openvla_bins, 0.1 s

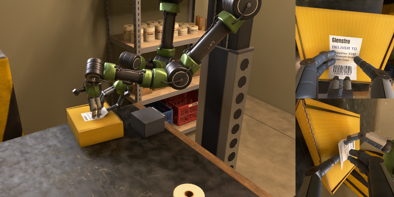R -193 36 1416, -70 72 0, -58 -57 -59, 23, tips 0 -21 145, 12 19 146, -12 19 147. L -242 60 1406, 0 90 44, -43 -40 81, 44, tips 0 31 145, 12 -30 146, -12 -30 147. Base. Camera 1612, 0 -90 -44

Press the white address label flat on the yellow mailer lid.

130 127 129 128 128 128 46 128 128 128 128 128 128 128 128 128 128 128 128 128 128 128 91 128 128 128 128 128 128 128 128 128 128 128 128
